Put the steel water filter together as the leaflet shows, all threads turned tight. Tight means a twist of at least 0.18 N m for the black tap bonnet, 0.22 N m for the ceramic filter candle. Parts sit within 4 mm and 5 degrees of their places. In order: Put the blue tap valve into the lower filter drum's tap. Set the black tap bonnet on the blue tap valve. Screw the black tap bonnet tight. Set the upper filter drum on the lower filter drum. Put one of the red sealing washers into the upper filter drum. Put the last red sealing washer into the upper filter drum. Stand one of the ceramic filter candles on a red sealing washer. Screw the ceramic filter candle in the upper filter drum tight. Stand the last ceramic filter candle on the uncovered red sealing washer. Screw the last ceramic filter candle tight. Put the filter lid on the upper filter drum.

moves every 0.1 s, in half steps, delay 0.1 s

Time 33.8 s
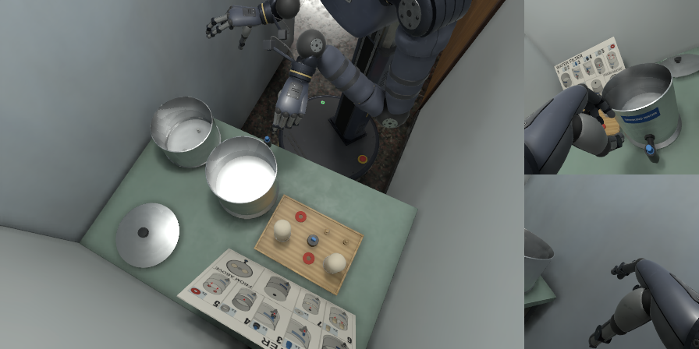C569 R453695442436577492424436490096t515488623i523606624m506606625r490540566l479539560e497681530 L494690361474593475522531592016t515475624i515431626m506457574r490460566l478461559e576698373

L487460477475528464500e456498486
L485462474480534467500
L485468471486540468500
L483474468490542470500e479490460
L480480465491544472500e488492474
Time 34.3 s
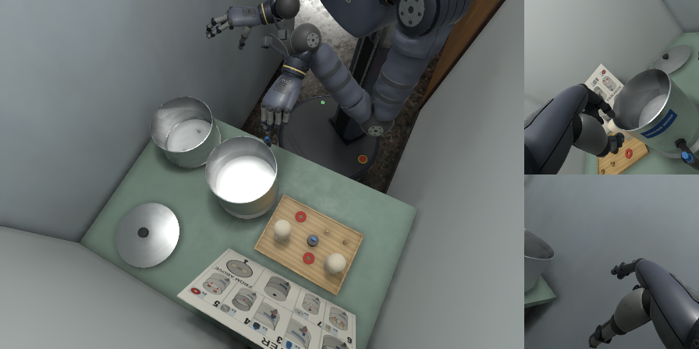C569 R453695442436577492424436490096t515488623i523606624m506606625r490540566l479539560e497681530 L491680354494592461559535573016t515475624i515431626m506457574r490460566l478461559e565696366

L479484463492544473500e491494482
L478486462488542474500e493492478
L478488462484540477500e496488462
L480492465485532484500
L485496471485522491500
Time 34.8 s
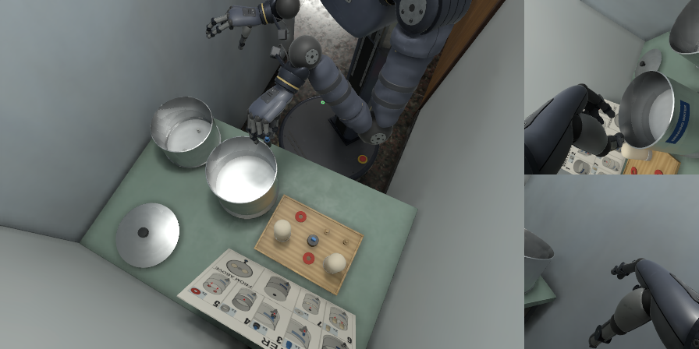C569 R453695442436577492424436490096t515488623i523606624m506606625r490540566l479539560e497681530 L485676343499588452588523541016t515475624i515431626m506457574r490460566l478461559e562694358

L493498485490510497500
L498498497
hold
hold
hold
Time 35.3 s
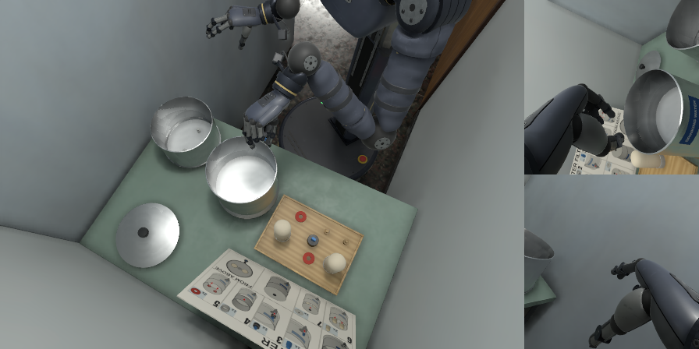C569 R453695442436577492424436490096t515488623i523606624m506606625r490540566l479539560e497681530 L484675340498585448591523534016t515475624i515431626m506457574r490460566l478461559e563692353

R500490500e500492500 L502492499e502490499
R500474500e500476500 L500474500e502474499
R500458500e500462500 L500458500e498460501
R500450500e499458498 L501450502e494456499
R500448500e499458498 L501448502e492456499
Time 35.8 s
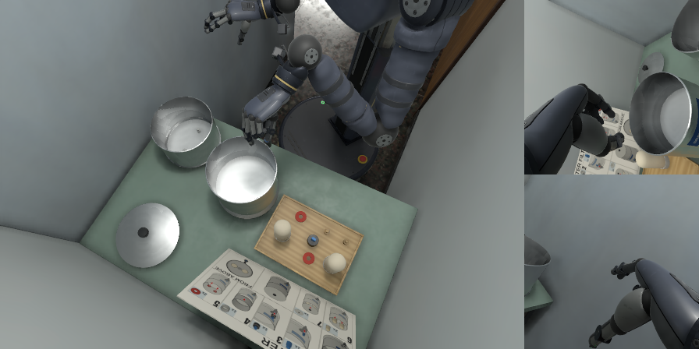C569 R453689442436577492424436490096t515488623i523606624m506606625r490540566l479539560e497676530 L484669340498585448591523534016t515475624i515431626m506457574r490460566l478461559e562687353

R500454500e500458500 L500454500e496458501
R500460500e500458500 L500460500e501460502
R500468500e501458502 L500468500e508460501
R500480500e501466502 L500480500e513470500
hold
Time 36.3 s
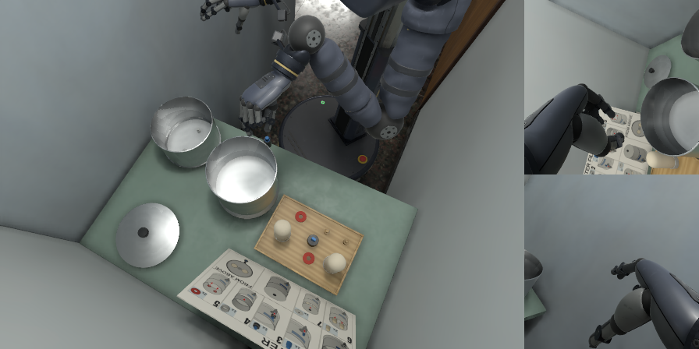C569 R453678442436577492424436490096t515488623i523606624m506606625r490540566l479539560e497665530 L484658340498585448591523534016t515475624i515431626m506457574r490460566l478461559e562676353

hold
R500500500
hold
hold
B501500503
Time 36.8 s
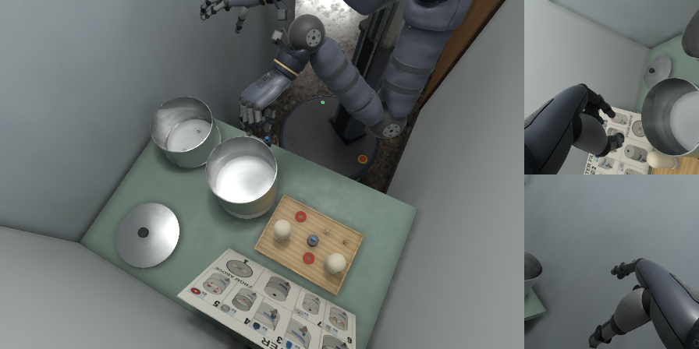C569 R453678442436577492424436490096t515488623i523606624m506606625r490540566l479539560e497663530 L484658340498585448591523534016t515475624i515431626m506457574r490460566l478461559e563674353

B502500512
B504500525
R500500497 L500500497 B507500537
B509500548
R499500496 L502502496 B511501557
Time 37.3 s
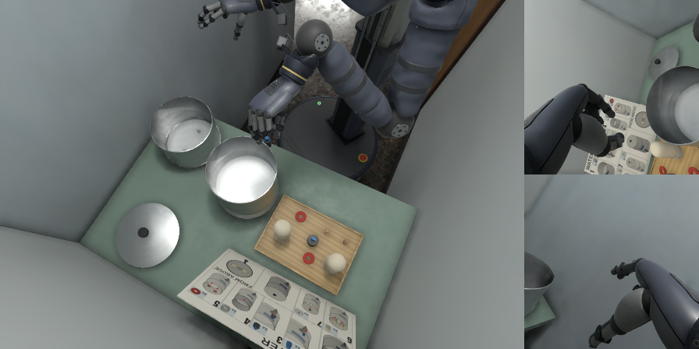C569 R452677432437577486425436484096t515488623i523606624m506606625r490540566l479539560e490663525 L491657333502585448588523541016t515475624i515431626m506457574r490460566l478461559e567674352

B512501565
B513501570
B514501574
R502500499 B515501577
B515501578
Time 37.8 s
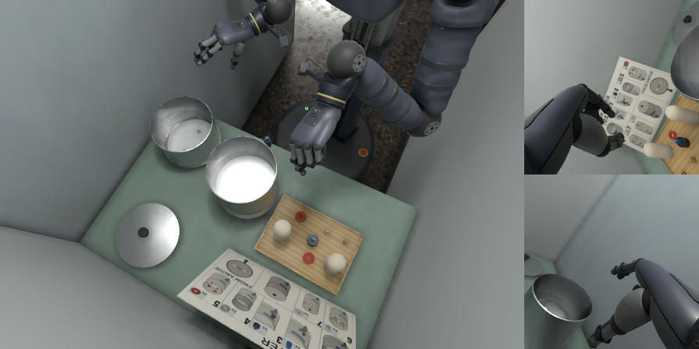C569 R452677401443577471432436465096t515488623i523606624m506606625r490540566l479539560e467663501 L515658315515585450575523562016t515475624i515431626m506457574r490460566l478461559e584674353

L502500499 B514501577
B513501573
B513501568
B512501560
B510501552
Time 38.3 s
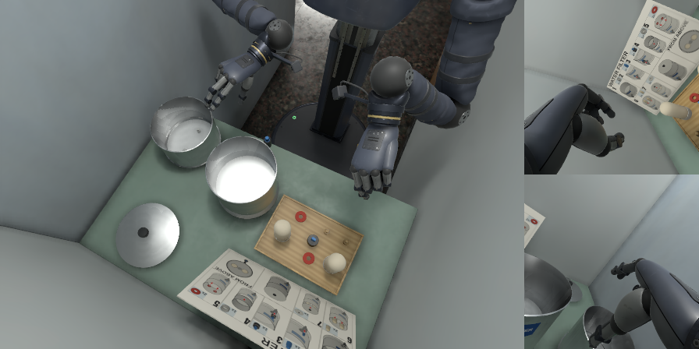C569 R462678368453577456444436448096t515488623i523606624m506606625r490540566l479539560e448663468 L546658303528585456555523580016t515475624i515431626m506457574r490460566l478461559e601674359

R498500501 L497500500 B508501541
B506500530
B503500518
L498498501
R498498504 L497498502
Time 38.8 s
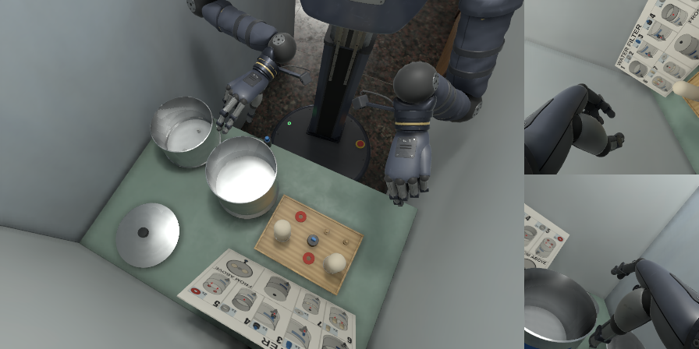C569 R468678355458577451451436441096t515488623i523606624m506606625r490540566l479539560e442663450 L559658300533585460545523586016t515475624i515431626m506457574r490460566l478461559e609674363

hold
hold
hold
hold
hold
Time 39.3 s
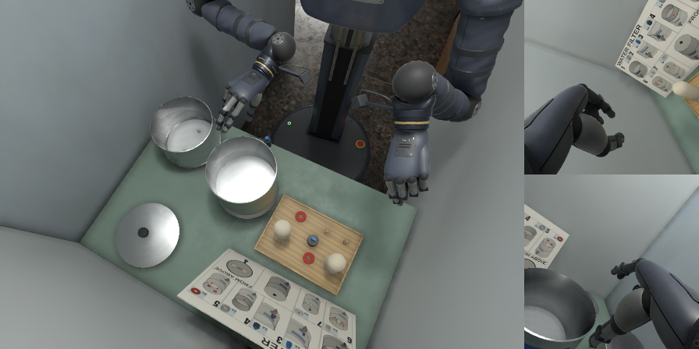C569 R468677356458577451450436441096t515488623i523606624m506606625r490540566l479539560e442663450 L559658300534585460545523586016t515475624i515431626m506457574r490460566l478461559e609674363

hold
R518504491503494500500t500505501i500492501m500495500
R540508479504486499500t500512501i500485501m500488500
R562514465506476501500t500512501i501486500m500488500
R577520453507464502500t500513500i501489500m500488500e512516463
R584524445502454503500t500512500i500488500m500488500e499508456
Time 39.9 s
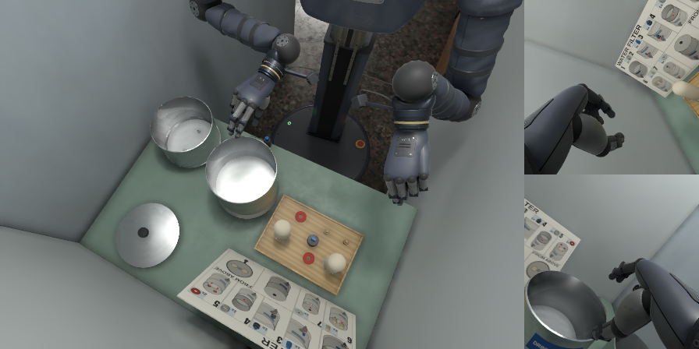C569 R476679352463578449457437435080t515498624i523591625m506596625r490540566l479539560e445666447 L559658301534585460545523586016t515475624i515431626m506457574r490460566l478461559e609674363

R582528439500450503500t500513500i500488500m500488500e487500454
R577534433500446503500t500511500i500495500m500488500e484496449
R572536429502444503500t500504500i500497500m500495500e479492440
R567538426508446507500t500503500m500496500e479488427
R562540420513448510500i500497500e484486411
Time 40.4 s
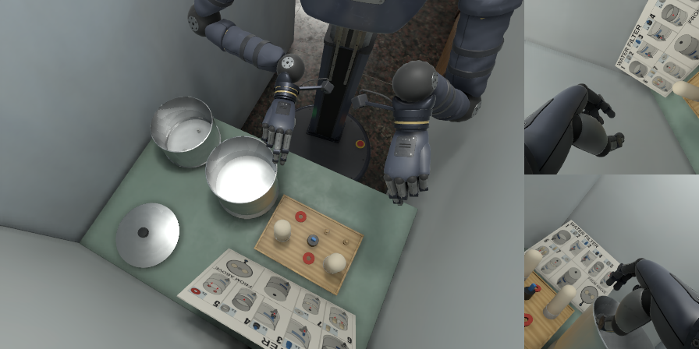C569 R498687334486578439493438422049t515515624i524579625m506579625r490540566l479539560e443667433 L559658301534585460545523586016t515475624i515431626m506457574r490460566l478461559e609674363

R558544415521452514500t500510499i499494499m500494499r500501498l500501498e491482393
R554548413526458520500t500502500i500499500m500498500r500501500l500501500e500474376
R550550414530464525500t500499500i500502500m501501500r500500501
R544554416530468530500l500500501
R539560419530470535500
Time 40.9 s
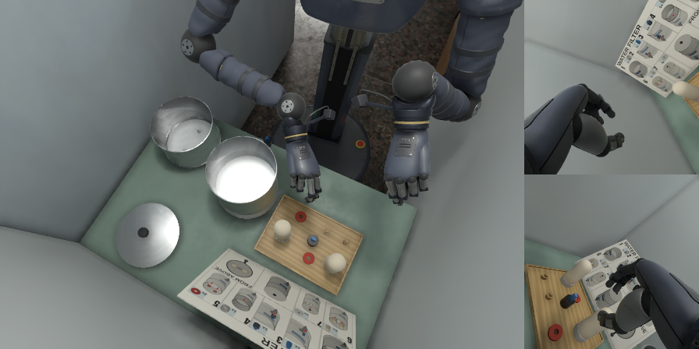C569 R514700313495588452535457417041t515519624i523575625m506575625r490540566l479539559e443662404 L559658300534585460545523586016t515475624i515431626m506457574r490460566l478461559e609674363

R534566423528474539500
R528574428522476538500
R520580437518476534500e575466417
R506578455511478524500e563478444
R496568472505482516500
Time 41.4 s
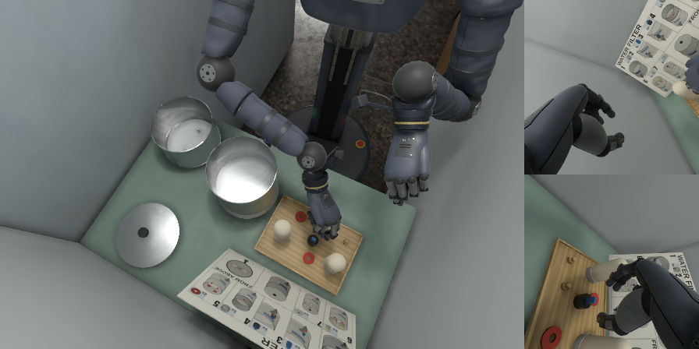C569 R522720293473591469564493423045t515517624i524577625m507577625r490540566l479539560e460651374 L559658300534585460545523586016t515475624i515431626m506457574r490460566l478461559e609674363

R493554488502490509500
R494536495
R497520500
hold
R500500500
